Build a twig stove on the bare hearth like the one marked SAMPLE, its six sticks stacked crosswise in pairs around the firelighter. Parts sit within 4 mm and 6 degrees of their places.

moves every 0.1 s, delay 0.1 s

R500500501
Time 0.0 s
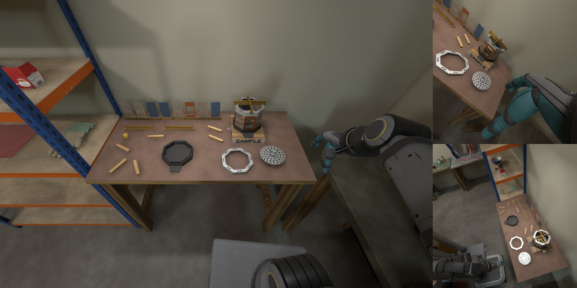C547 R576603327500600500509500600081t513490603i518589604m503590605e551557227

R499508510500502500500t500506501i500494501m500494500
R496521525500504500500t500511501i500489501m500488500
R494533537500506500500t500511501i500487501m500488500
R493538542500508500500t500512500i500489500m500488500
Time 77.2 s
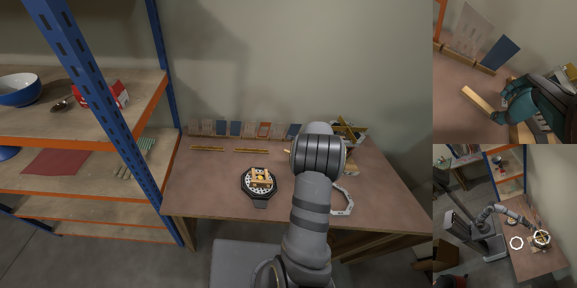C547 R600657380500600501556499583034t513516605i517563605m504563605e550570301

R501522500t500505500i500495500m500495500
R500514500t500505500i500495500m500495500
Rm500495500
Rt500504500i500495500m500495500
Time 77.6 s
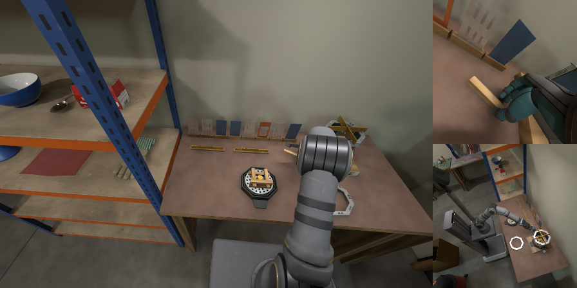C547 R600666380500600500552500586021t513523605i517557605m503557605e554573303

Rt500505500i500495500m500495500
Rt500505500i500495500m500495500
Rt500503500i500495500m500495500
Rt500504498i500498499m500499499
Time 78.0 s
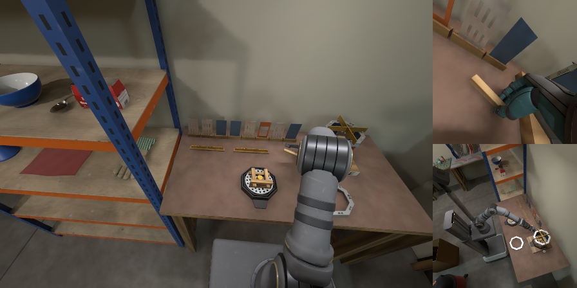C547 R600666380500600500552500586012t513527605i517552605m503551606e554573303

Rt501510496i500495498m500498498
Rt501516494i500492497m500497498
Ri500491497m500495498
hold
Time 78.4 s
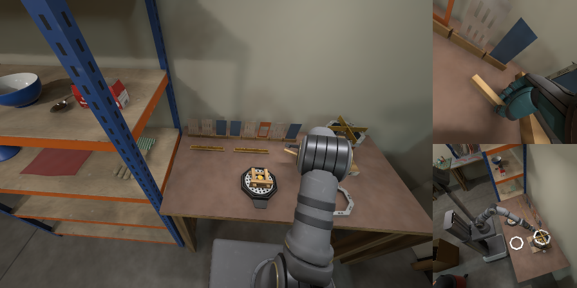C547 R600666380500600500552500586009t513529604i518551605m503551605e554573303

R500498499500499500500t501512496i499492497
R497489498t501510497i499494498m501496499
R493479495500497500500t501509498m501497499
R480472487500493500500t501508498i500495498
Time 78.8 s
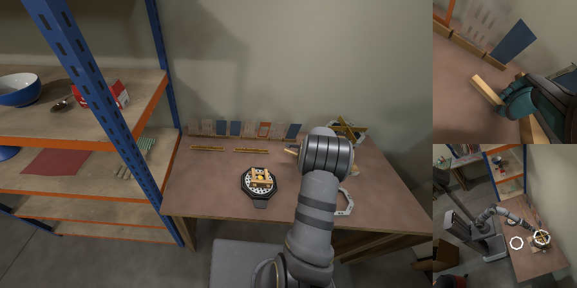C547 R600665379500600500551500586009t513529604i517551605m503551605e554573302

R467471478500489500500t501507498i500496499
R456475472500487501500m500498499
R452479469500486501500t500506498
R451481468500485501500i500496499
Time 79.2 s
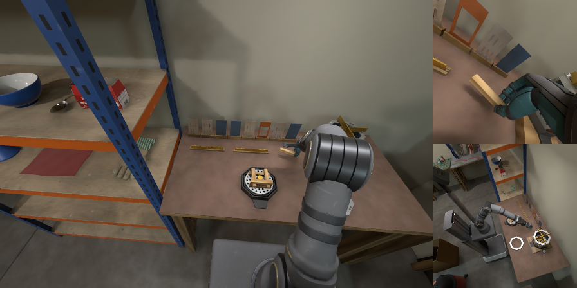C547 R587654372500600500539499592010t513529604i518551605m504551605e551560288

R451481467500485500500
R451481468499485500500t500505499
R450482468499486500500
R452485469499486501500
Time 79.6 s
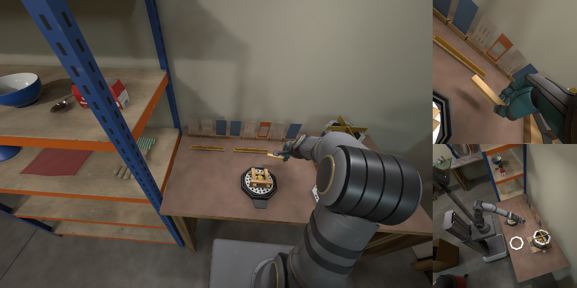C547 R571648361501600501523499597010t513528604i518551605m504551605e547554276

R456489472499488501500i500497499
R468499480499492501500
R480507488
R492508495
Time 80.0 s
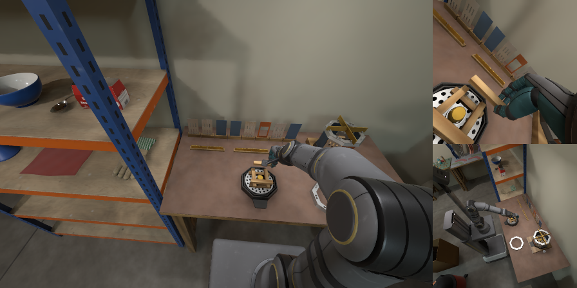C547 R555644351500600501508499600011t513528605i518551605m504551605e544551263

hold
R500501500
hold
hold
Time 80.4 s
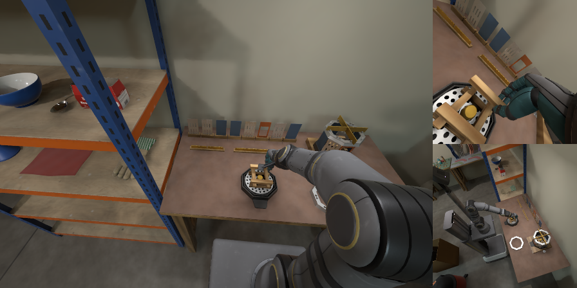C547 R553646349500600500508500600011t513528605i518551605m504551605e544551262

R501501500
R501503500
R501505500
R501505501
R501506501
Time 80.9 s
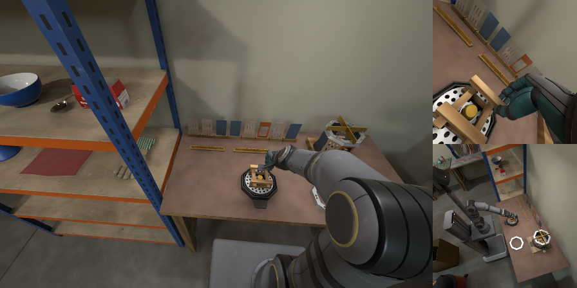C547 R553647349500600500508500600011t513528605i518551605m504551605e544551264

R501506501
R501506500
R501505500
R501505500
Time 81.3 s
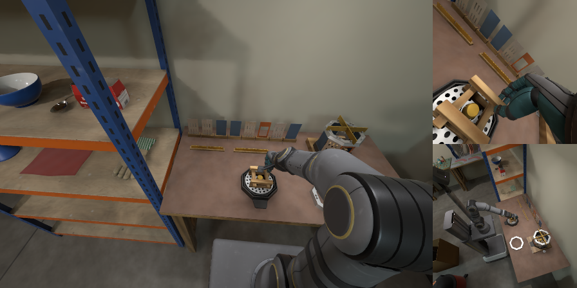C547 R553649349500600500508500600011t513528605i518551605m504551605e544551265

R501506501
R501506501
R501505500
R501504500
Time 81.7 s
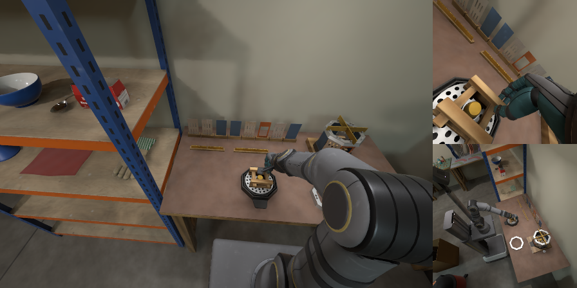C547 R553652349500600500508500600011t513528605i518551605m504551605e545551267

hold
hold
hold
Rt501504499i500498499m500499500
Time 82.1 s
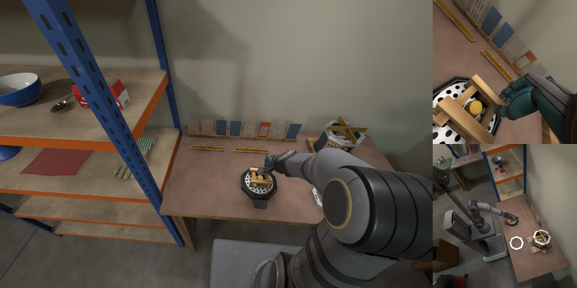C547 R553653349500600500508500600011t513528605i518551605m504551605e545551267

Rt500501500i500499500
Rt500499500i500501500m500501500
R500500501t500499500i500501500m500501500
Rt500498500i500502500m500502500
Rt500498500i500503500m500503500
Rt500494500i500506500m500506500
hold
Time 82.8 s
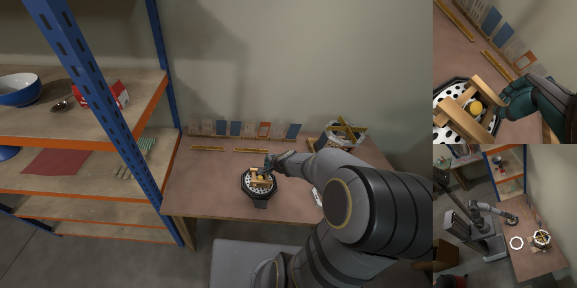C547 R553653349500600500508500600016t513525605i518554605m504554605e545551267

Ri500503500m500503500
Rt500499500
hold
R501499500
R501497500
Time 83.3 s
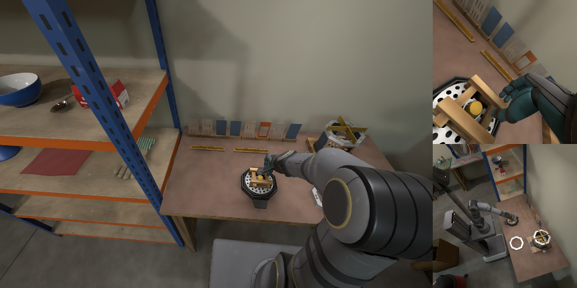C547 R553653349500600500508500600025t513521605i518558605m504558605e545551267

R500491500
R500485502
R504479509
R509476519501500500500
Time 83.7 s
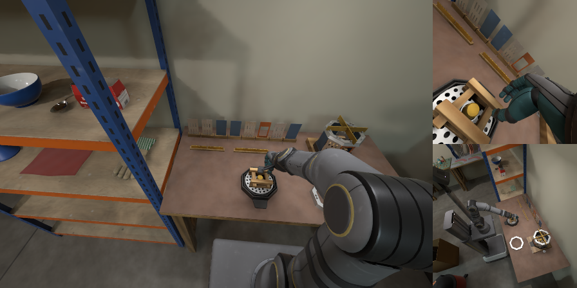C547 R553648350500600500507500600025t513521605i518558605m504558605e544551265

R515477533502500500500
R519480543502500500500
R521485550502500499500
R522487552503500499500e504512538
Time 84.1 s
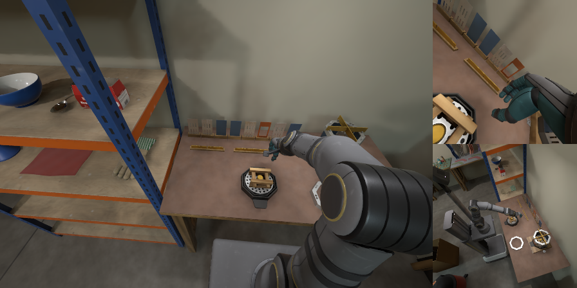C547 R559641362500600502507498600025t513521605i518558605m504558605e545552269

R522488553
R522488553503500500500
R522488553503500500500
R523488553504500500500
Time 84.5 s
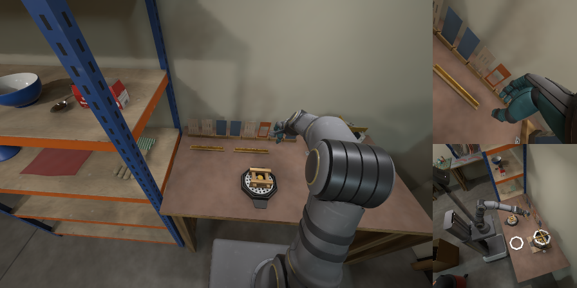C547 R567636382500600504507496600025t513521605i518558605m504558605e547557283

R522489553
R522491552503500500500
R520500545503500500500
R516509536
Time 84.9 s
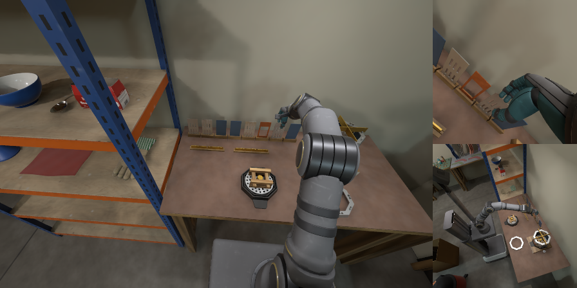C547 R575633401500600507507493600025t513521605i518558605m504558605e551567298

R510510522
hold
hold
hold
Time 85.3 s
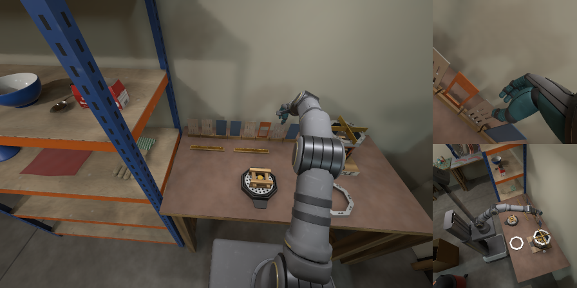C547 R578635409500600508507492599025t513521605i518558605m504558605e554577305

hold
hold
R501509499501500499500t500507500i500495500m500495500
R501517498
R501520499t500507500i500495500m500495500
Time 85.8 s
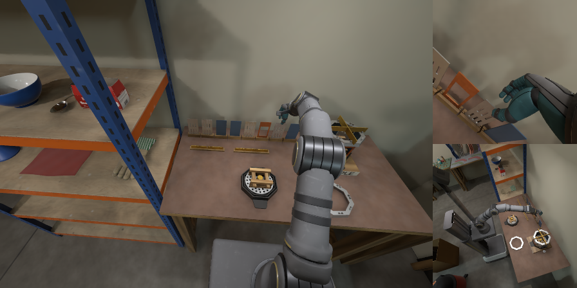C547 R578636409501600509507491599023t513522605i518557605m504557605e554576305

R500516499t500506500i500495500m500495500
R500510500t500506500i500495500m500495500
Rt500506500i500495500m500495500
Rt500506500i500494500m500494500
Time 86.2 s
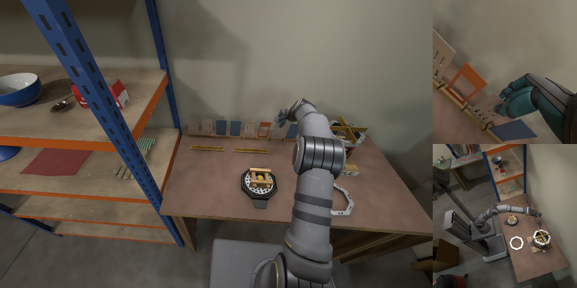C547 R578643408501600510507490599006t513531605i518549606m504550606e555578306

Rt500505500i500494500m500494500
Ri500494500m500494500
Rt500506498i499497499m500499499
Rt501511495i499496497m500499498
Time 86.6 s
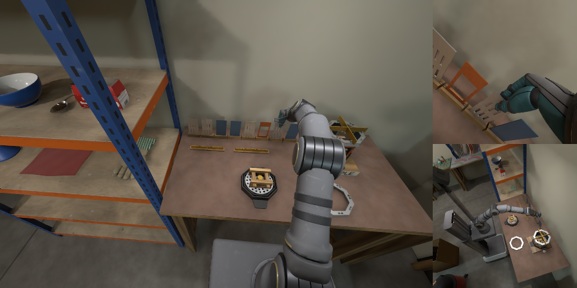C547 R578643408501600510507490599000t513533606i518545606m503545606e555578306

Rt501515494i499495497m500498498
Rm500497498
Ri499492497m500495498
hold
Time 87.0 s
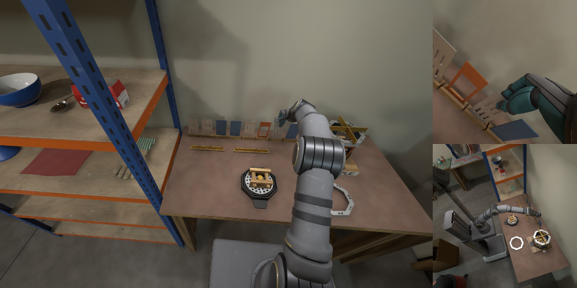C547 R578643408501600510507490599000t513536605i517546606m503546606e555578306

hold
hold
hold
R500499499
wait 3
R500491500
R500482499500501500500t501511497i500493497
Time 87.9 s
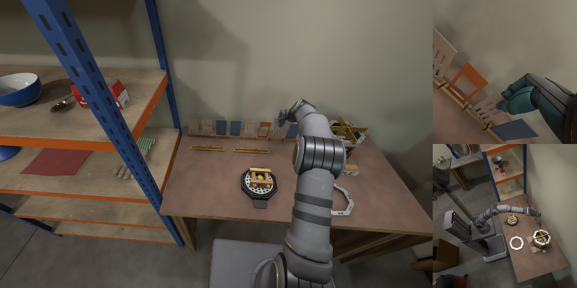C547 R578643408501600510507490599000t512536605i517545606m503546606e555577306

R500474492500504500500t501510497m501496498
R500472482500508500500t501510497
R499477467500513500500i500494498
R498485455499517500500
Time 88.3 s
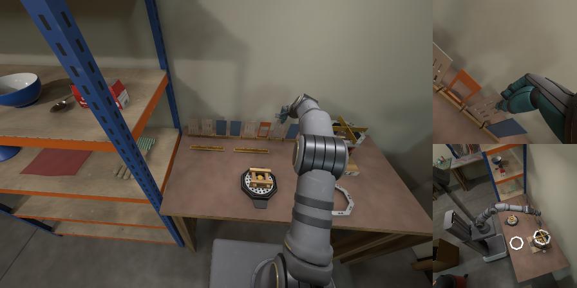C547 R578635405502600510512490599000t513535605i518545605m503546606e552573302

R498493447499520501500t501509497
R498496445499521501500i499494498
R496498445499522501500
R493498447499521500500
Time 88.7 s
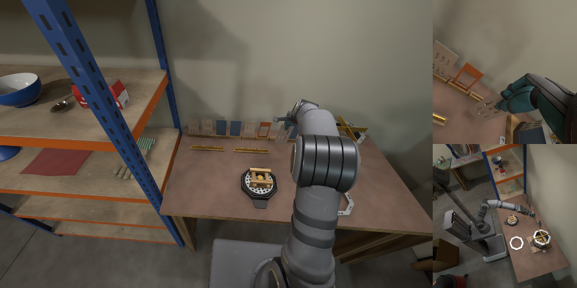C547 R577631388503600509535490593000t513535605i519545606m504546606e543560289

R488498449499521500500
R483499451498521500500
R474500457498520500500e480492465
R468500464498520500500e480496469
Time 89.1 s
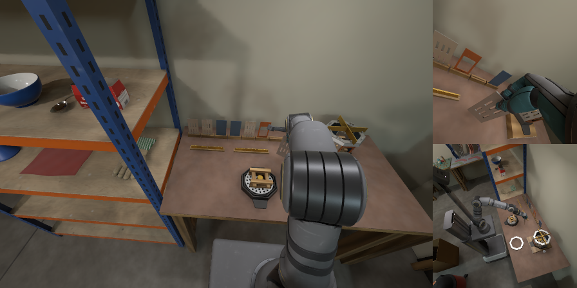C547 R572630366505600507561491579000t513535605i518546606m504546606e531554272

R468503472499516500500e478500477
R471506478499512500500e475503484
R480509486500507499500e480504492
R490510493e488504499
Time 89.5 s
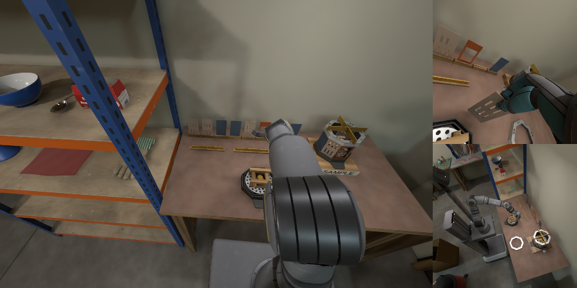C547 R561632356505600506575492566000t513535605i518546606m504546606e523554265

R498508498499501500500e495502502
Re499501503
hold
R501500501500500500500
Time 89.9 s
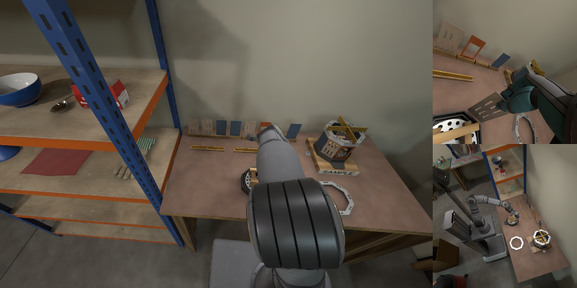C547 R559635355506600505576492565000t513535605i518546606m504546606e521555265

hold
hold
R500499500
hold
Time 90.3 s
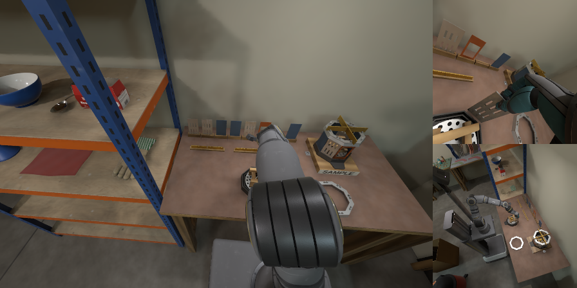C547 R559635355506600505576492565000t513535605i518546606m504546606e521555266

hold
R500500500
R499501499500499500500
R497501498499498500500
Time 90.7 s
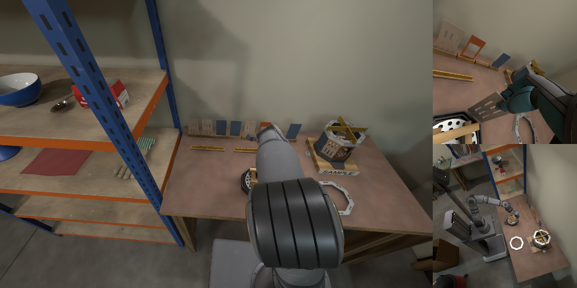C547 R559635355506600505576492565000t513535605i518546606m504546606e521555265

R497501498499498500500
R498501498499498500500
R499502498
R499504499
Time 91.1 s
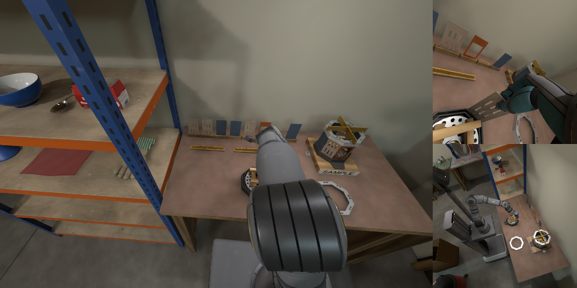C547 R558635354506600504574493567000t513535605i518546606m504546606e522554264

R500505500
R501506501
R501506501
R501506500
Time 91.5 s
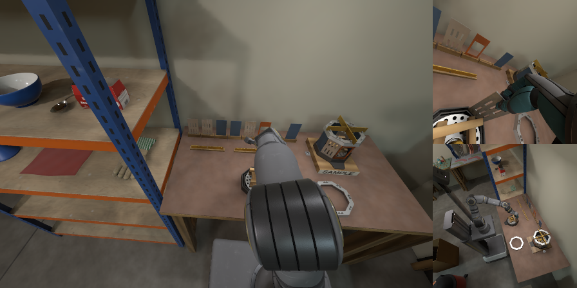C547 R557637354506600504574493567000t513535605i518546606m504546606e521555265

R500506500
R501506500
R501506500
R501506500
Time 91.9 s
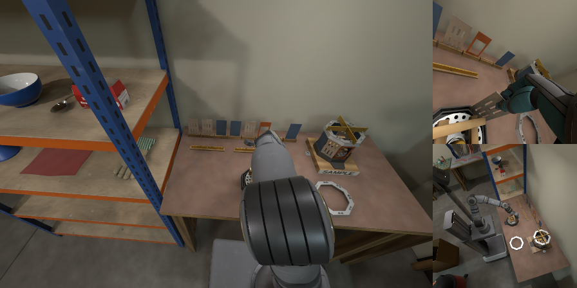C547 R558640354506600504574493567000t513535605i518546606m504546606e519556267

R501506500
hold
hold
hold
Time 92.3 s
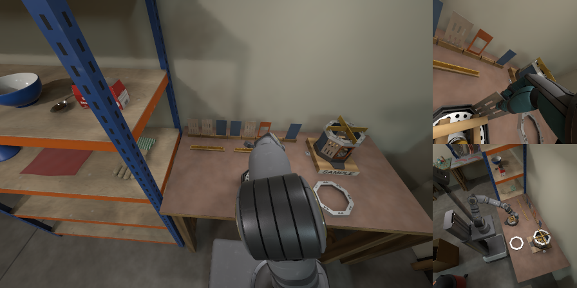C547 R558641354506600504574493567000t513535605i518546606m504545605e519556268

R500500501t500506498i499496498m500498499
R500499501t500501500i500499500m500499500
R500498501t500499500i500501500m500501500
R501496501t500499500i500501500m500502500
R501491500t500498500i500502500m500502500
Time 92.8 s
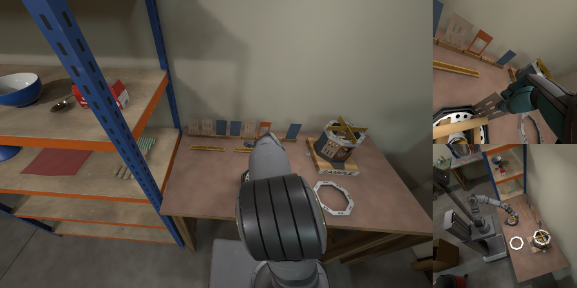C547 R557641354506600504574493567000t513534606i518547606m504546606e519556267

R501485501t500498500i500503500m500503500
R504480504500498500500t500493500i500506500m500506500
R508477510500496500500t500490499i500508499m500509499
R517480523500490500500t500492499m500506500
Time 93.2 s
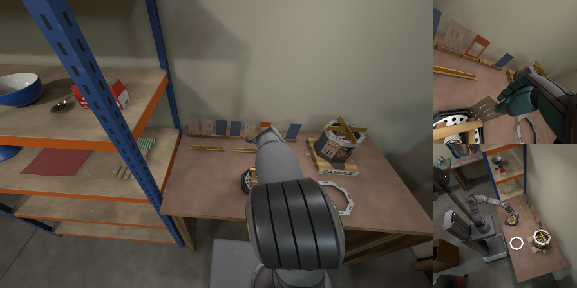C547 R558635355506600504573493568009t513529605i518551606m504551606e521555265

R526486535500485500500i500503500e523499523
R533492543501482500500e519504533
R534496545501481500500e517508538
R535499547501481500500e522512541
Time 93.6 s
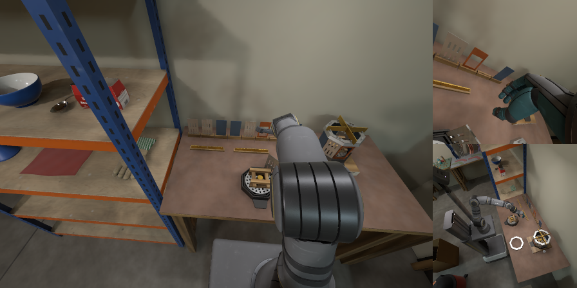C547 R567630367505600505559493580020t513523604i518555606m504556606e529554272

R537500549501480500500e531515542
R538501551502479501500e539519542
R538500551502479501500
R538501551502479501500
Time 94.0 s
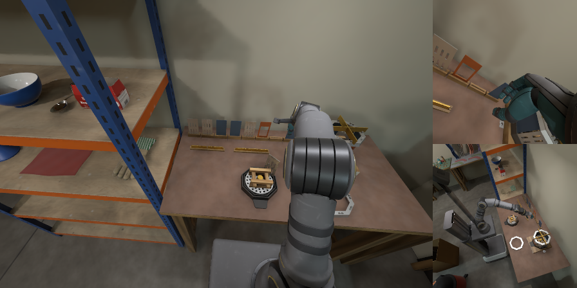C547 R580630385504600506537493593020t513523604i518555606m504556606e539559287

R537502551502479500500
R534509545502481501500
R528517537502485501500
R518517524502491501500
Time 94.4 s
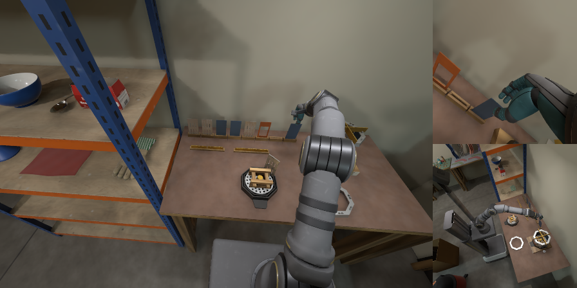C547 R593631403502600508513492599020t513523604i518555606m504556606e555573302

R509511512
hold
hold
R500500500500500500500
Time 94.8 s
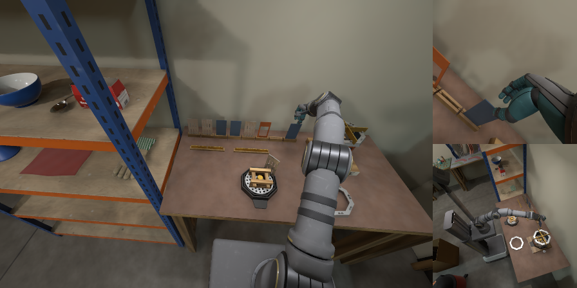C547 R596635407501600509507491599020t513523604i518555606m504556606e562583307

hold
R500503500t500504500i500495500m500495500
R499511499t500505500i500494500m500494500
R499518498t500505500i500494500m500494500
R499519498t500505500i500493500m500494500
